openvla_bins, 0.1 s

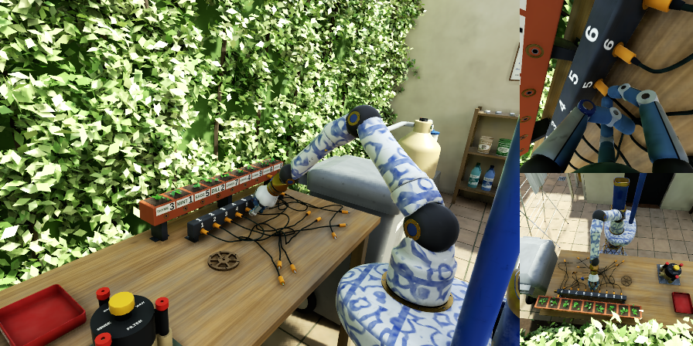R -32 147 1297, -54 56 62, 56 80 -23, 17, tips 0 29 102, 10 5 143, -7 5 143. Base. Camera 602, 4 -95 -32

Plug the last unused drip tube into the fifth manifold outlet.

129 128 128 128 128 128 19 128 128 128 128 130 128 128 130 129 128 128 128
